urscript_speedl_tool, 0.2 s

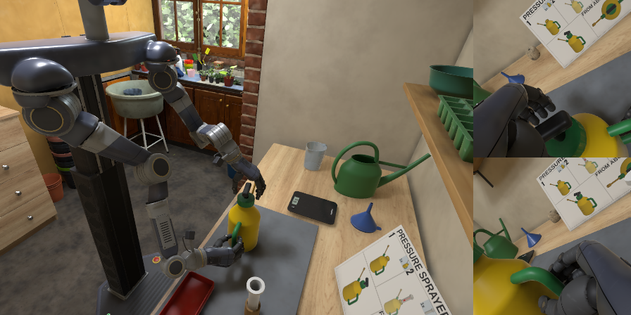R 29 730 648, 41 21 89, 91 0 -42, 18, tips 15 30 125, 21 64 125, 4 64 125, -12 64 121, -27 66 109. L 68 593 737, 0 100 0, -97 0 23, 67, tips 14 -5 124, 21 -88 125, 4 -86 126, -13 -81 121, -27 -83 109. Base. Camera 855, 3 51 86, 100 -5 0

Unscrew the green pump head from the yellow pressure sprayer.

speedl(in_tool([0.001, -0.002, 0.000, 0.00, 0.00, 0.00]), a=5) # right
rq_move(207) # right
set_thumb([0.000, 0.000, 0.000]) # right
set_index([0.000, 0.000, 0.000]) # right
set_middle([0.000, 0.000, 0.000]) # right
set_ring([-0.005, -0.002, 0.000]) # right
set_little([0.000, 0.000, 0.000]) # right
speedl(in_tool([0.001, 0.001, -0.140, -0.01, 0.00, 2.06]), a=5) # left
rq_move(19) # left
set_thumb([0.002, 0.027, 0.000]) # left
set_index([0.000, -0.030, 0.000]) # left
set_middle([0.000, -0.035, 0.000]) # left
set_ring([0.000, -0.050, 0.001]) # left
set_little([-0.001, -0.042, -0.013]) # left
set_base([0.000, 0.000, 0.00])
